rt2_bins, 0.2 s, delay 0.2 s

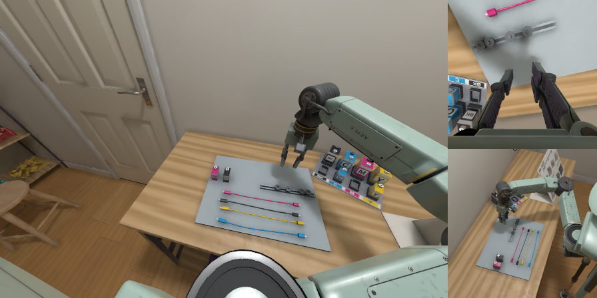R 669 -83 111, 0 0 -100, 12 99 0, 32. Base. Head 19 43. Camera 234 27 524, 69 24 -68, 33 -95 0

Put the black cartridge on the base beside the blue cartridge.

0 115 164 127 128 128 138 187 128 128 128 128 128
